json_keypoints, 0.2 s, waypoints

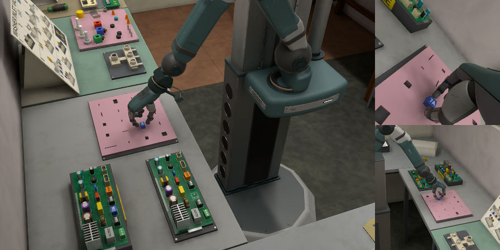R -8 -494 32, -10 0 -99, -2 -100 0, 11, tips 15 29 124, 16 65 125, 6 44 74. Base. Camera 970 -690 909, -70 25 -67, 34 94 0
{"arm": {"points": [4.3, -493.8, 151.4, -7.5, -478.3, 32.0, -8.1, -509.1, 32.0], "thumb": [15.2, 28.6, 123.8], "index": [15.6, 65.0, 125.2], "middle": [6.0, 43.7, 74.3]}, "base": [0.0, 0.0, 0.000]}

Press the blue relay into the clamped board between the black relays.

{"arm": {"points": [4.1, -494.0, 149.2, -7.5, -480.5, 29.8, -8.1, -507.5, 29.8], "thumb": [15.2, 31.2, 123.8], "index": [15.7, 61.2, 125.2], "middle": [5.7, 44.0, 74.1]}}
